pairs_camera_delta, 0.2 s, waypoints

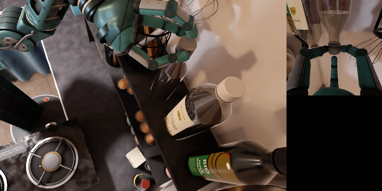R 75 -96 324, 96 28 2, 28 -95 -14, 30, tips 0 -25 152, 22 13 152, -17 10 149. Camera 1093, 13 -35 -93

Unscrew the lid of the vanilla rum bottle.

position x=+0 y=+2 z=+3 rotation rx=+0.4 ry=-0.3 rz=+0.2 grip=-18 thumb thumb_x=+0 thumb_y=+8 thumb_z=-3 index index_x=-11 index_y=-6 index_z=-5 middle middle_x=+4 middle_y=-2 middle_z=-1
